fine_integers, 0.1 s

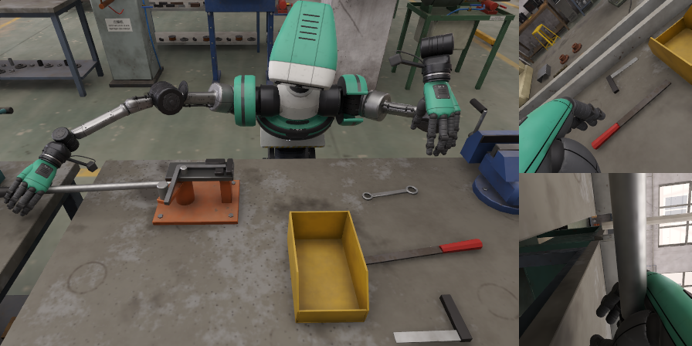R 612 -815 45, 41 -63 -66, 91 31 27, 20, tips 15 30 124, 21 65 125, 4 65 125, -12 65 122, -27 68 109. L 565 263 242, 1 0 -100, -100 -1 -1, 96, tips 15 12 123, 21 -106 124, 4 -106 125, -13 -107 122, -28 -104 102. Camera 1270 -163 707, -77 1 -64, 1 100 0
61247,-81504,4501,14602,17903,-3217,2049,1453,2961,12423,2137,6513,12512,418,6506,12535,-1244,6481,12172,-2739,6778,10923,56535,26263,24213,-22251,22108,-57,9600,1508,1199,12309,2107,-10565,12424,400,-10619,12530,-1251,-10690,12154,-2812,-10440,10220

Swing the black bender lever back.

63049,-80513,4553,14985,17675,-3950,546,1694,3842,12383,2139,6427,12515,420,6506,12532,-1246,6481,12175,-2702,6704,10921,56578,26265,24112,-22256,22120,-74,9600,1508,1199,12309,2107,-10565,12424,399,-10619,12530,-1251,-10690,12154,-2812,-10440,10220
